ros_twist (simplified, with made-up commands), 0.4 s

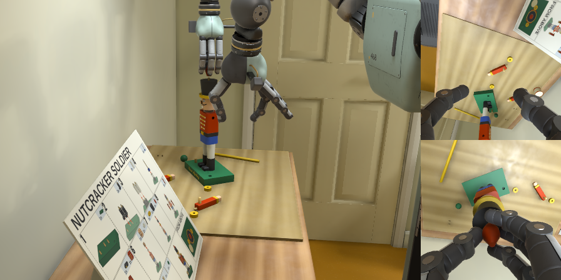R 552 -198 334, -1 5 -100, -7 100 5, 16, tips 0 -18 145, 23 3 145, 0 16 147, -23 1 145. L 519 177 304, 3 -25 -97, 100 7 1, 52, tips 0 36 145, 23 -103 129, 0 -34 146, -23 -103 129. Base. Camera 668 1179 590, -8 -94 -32, -100 8 2

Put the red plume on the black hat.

right_twist: {linear: {x: 0.002, y: 0.002, z: -0.024}, angular: {x: 0.02, y: 0.02, z: 0.00}}
right_gripper: {position: 0.001}
right_thumb: {thumb_x: 0.000, thumb_y: 0.000, thumb_z: 0.000}
right_index: {index_x: 0.000, index_y: 0.000, index_z: 0.000}
right_middle: {middle_x: 0.000, middle_y: 0.000, middle_z: 0.000}
right_ring: {ring_x: 0.000, ring_y: 0.000, ring_z: 0.000}
left_twist: {linear: {x: 0.000, y: 0.000, z: 0.000}, angular: {x: 0.00, y: 0.00, z: 0.00}}
left_gripper: {position: 0.052}
left_thumb: {thumb_x: 0.000, thumb_y: 0.000, thumb_z: 0.000}
left_index: {index_x: 0.000, index_y: 0.000, index_z: 0.000}
left_middle: {middle_x: 0.000, middle_y: 0.000, middle_z: 0.000}
left_ring: {ring_x: 0.000, ring_y: 0.000, ring_z: 0.000}
cmd_vel: {linear: {x: 0.000, y: 0.000}, angular: {z: 0.000}}
